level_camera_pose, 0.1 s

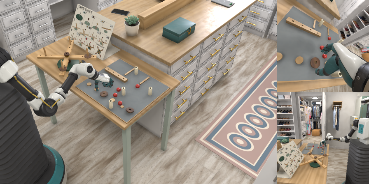R -196 1209 1323, 0 100 0, 88 -1 48, 70, tips 15 4 124, 24 90 126, 6 89 125, -10 40 66, -21 39 60. Base. Camera 2088, 1 69 73, 100 -2 0
R451802581500600500588499548070t500500500i500500500m500500500r500500500l500500500 B500500500

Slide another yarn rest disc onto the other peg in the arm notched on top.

R451810581500600500588500548061t500504500i500497500m500496500
